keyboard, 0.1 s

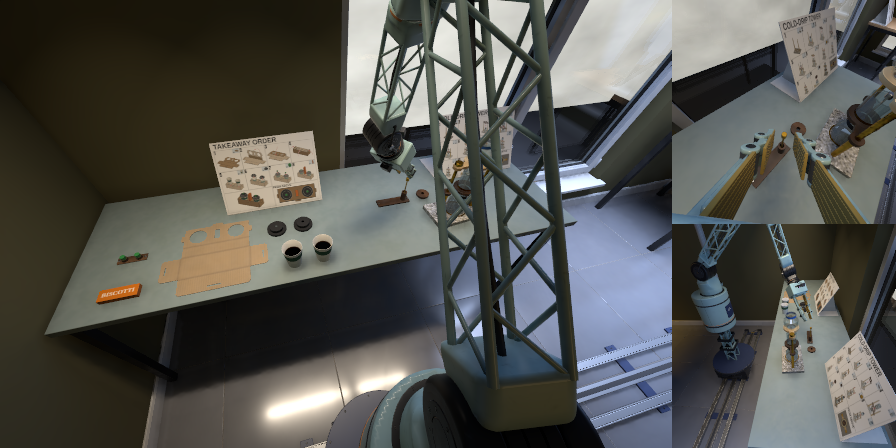R 274 654 863, 42 76 50, 76 0 -65, 38. Base. Camera 847, 0 75 66, 100 0 0

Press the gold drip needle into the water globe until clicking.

-
